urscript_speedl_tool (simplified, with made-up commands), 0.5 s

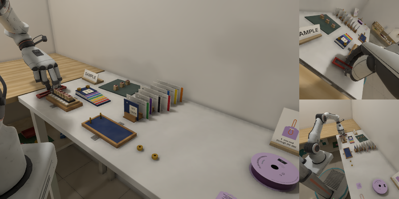R -448 416 931, 4 100 -3, 84 -5 -54, 21, tips 22 48 175, 33 90 177, 8 90 176, -14 57 91, -30 56 82. Base. Camera 444, 2 44 90, 100 -4 0

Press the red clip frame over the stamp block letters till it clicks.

speedl(in_tool([-0.001, 0.000, -0.001, 0.00, 0.00, 0.00]), a=5)
rq_move(236)
set_thumb([-0.002, -0.021, 0.006])
set_index([0.000, 0.013, 0.003])
set_middle([0.001, 0.009, 0.004])
set_ring([-0.001, 0.000, -0.002])
set_little([0.001, 0.001, -0.002])
set_base([0.000, 0.000, 0.000])
